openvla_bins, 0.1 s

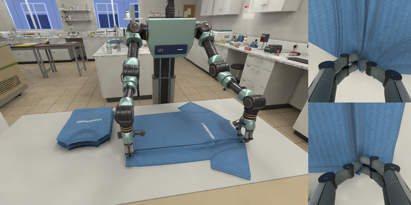R -122 253 764, 2 88 48, 14 47 -87, 0, tips 0 -6 143, 12 8 145, -12 8 144. L 488 204 840, 1 88 48, -14 -47 87, 0, tips 0 8 143, 12 -9 145, -12 -9 145. Base. Camera 1412, -1 -88 -48

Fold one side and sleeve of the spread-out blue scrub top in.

127 122 125 125 128 127 0 128 128 128 128 128 128 128 128 128 128 122 124 127 128 128 0 128 128 128 128 128 128 128 128 128 128 128 128
